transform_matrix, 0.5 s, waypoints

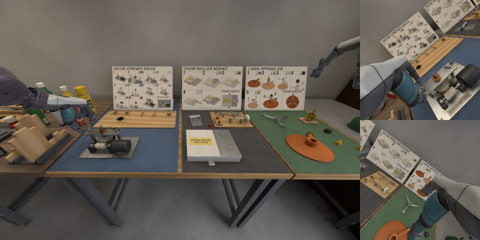R 683 -629 304, 0 0 -100, 100 0 0, 119, tips 21 -14 152, 30 130 154, 6 130 155. L 713 366 115, 5 -1 -100, -95 31 -5, 18, tips 22 -31 153, 23 -82 155, 9 -56 78. Base. Head -5 34. Camera 265 -7 430, 82 -7 -57, -8 -100 0
right matrix: 0.000 1.000 0.000 0.683 1.000 0.000 0.000 -0.629 0.000 0.000 -1.000 0.304; gripper: 0.119; thumb: 0.021 -0.014 0.152; index: 0.030 0.130 0.154; middle: 0.006 0.130 0.155
left matrix: -0.312 -0.949 0.050 0.713 -0.950 0.312 -0.014 0.366 -0.003 -0.052 -0.999 0.115; gripper: 0.018; thumb: 0.022 -0.031 0.153; index: 0.023 -0.082 0.155; middle: 0.009 -0.056 0.078
base: 0.000 0.000 0.000
head: -0.079 0.601

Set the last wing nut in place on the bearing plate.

left matrix: -0.312 -0.949 0.050 0.713 -0.950 0.312 -0.014 0.366 -0.003 -0.052 -0.999 0.107; gripper: 0.002; thumb: 0.023 -0.043 0.150; index: 0.025 -0.069 0.152
head: -0.082 0.600
